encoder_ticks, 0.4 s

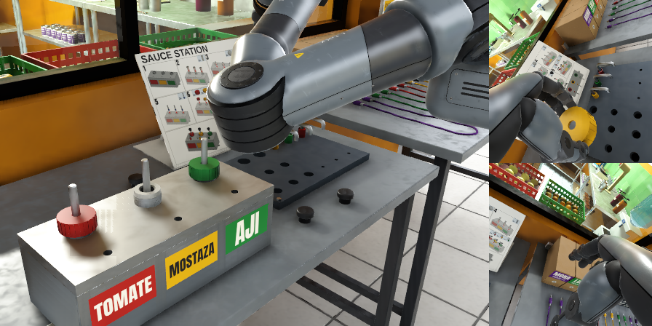R joints 12 79 31 132 74 -113 56, 432 -397 466, -1 0 -100, 90 -43 -1, 96, tips 17 -13 122, 29 106 123, 6 107 125, -18 107 121. L joints 40 58 -33 139 68 -76 21, 455 53 289, 1 -1 -100, -57 82 -1, 48, tips 17 -14 124, 26 -79 125, 6 -79 124, -14 -43 56. Torso joints 691. Base. Camera -67 907 543, 51 -74 -43, -82 -58 3
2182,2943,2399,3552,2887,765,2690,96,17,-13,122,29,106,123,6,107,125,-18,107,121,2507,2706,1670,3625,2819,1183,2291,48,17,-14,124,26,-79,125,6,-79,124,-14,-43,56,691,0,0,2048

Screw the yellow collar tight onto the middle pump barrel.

2182,2943,2400,3552,2887,764,2690,96,17,-13,122,29,106,124,6,107,125,-18,107,121,2350,2848,1849,3627,2896,1222,2245,33,18,-31,122,26,-70,124,6,-70,123,-13,-43,56,691,0,0,2048
